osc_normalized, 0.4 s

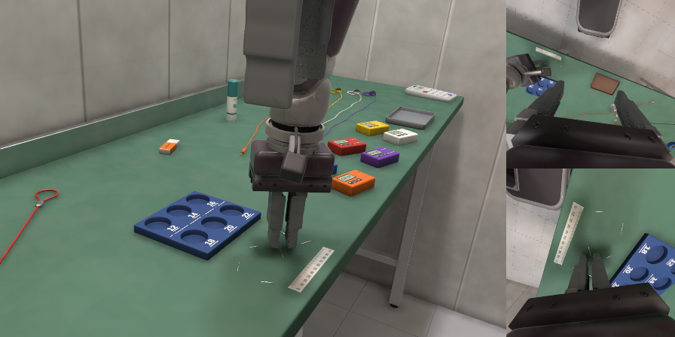R 454 -219 20, 1 -1 -100, 91 42 1, 12. L 414 -4 270, 0 0 -100, 0 100 0, 94. Camera 339 320 330, 27 -89 -37, -95 -31 7

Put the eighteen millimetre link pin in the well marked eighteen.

[-0.012, -0.003, -0.037, -0.001, 0.000, 0.028, 0.74, 0.000, 0.000, 0.000, 0.000, 0.000, 0.000, -1.00]
